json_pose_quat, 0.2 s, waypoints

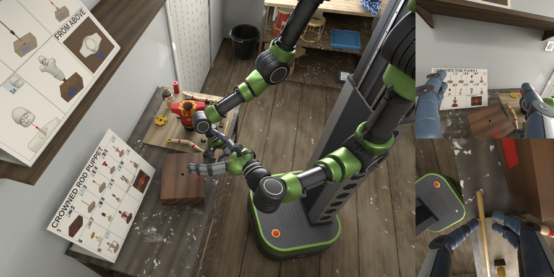R 444 -104 777, 4 -2 -100, 91 -41 4, 22, tips 0 -19 145, 12 21 147, -12 19 146. L 519 129 1176, 82 -57 -9, -57 -82 0, 126, tips 0 75 145, 12 -74 147, -12 -74 147. Base. Camera 560 616 1877, -7 -60 -80, -99 15 -4
{"right": {"position": [0.444, -0.104, 0.777], "rotation": [0.019, 0.838, 0.545, 0.010], "gripper": 0.022, "thumb": [0.000, -0.019, 0.145], "index": [0.012, 0.021, 0.147], "middle": [-0.012, 0.019, 0.146]}, "left": {"position": [0.519, 0.129, 1.176], "rotation": [0.202, 0.705, -0.220, 0.644], "gripper": 0.126, "thumb": [0.000, 0.075, 0.145], "index": [0.012, -0.074, 0.147], "middle": [-0.012, -0.074, 0.147]}, "base": [0.000, 0.000, 0.000]}

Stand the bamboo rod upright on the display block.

{"right": {"position": [0.453, -0.082, 0.779], "rotation": [0.060, 0.836, 0.544, 0.039], "gripper": 0.020, "thumb": [0.000, -0.020, 0.145], "index": [0.012, 0.018, 0.146], "middle": [-0.012, 0.018, 0.146]}, "left": {"position": [0.518, 0.130, 1.177]}}
